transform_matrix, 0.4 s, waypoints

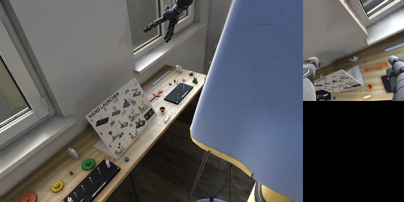R 708 -464 1234, 59 32 -74, -27 -79 -55, 152, tips 0 -92 177, 15 90 178, -15 90 178. Base. Camera -30 562 1701, 50 -61 -62, -81 -58 -8
matrix: 0.764 -0.266 0.589 0.708 -0.519 -0.794 0.315 -0.464 0.384 -0.547 -0.744 1.234; gripper: 0.152; thumb: 0.000 -0.092 0.177; index: 0.015 0.090 0.178; middle: -0.015 0.090 0.178
base: 0.000 0.000 0.000

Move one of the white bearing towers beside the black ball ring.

matrix: 0.751 -0.452 0.481 0.742 -0.630 -0.708 0.319 -0.324 0.196 -0.543 -0.816 1.210
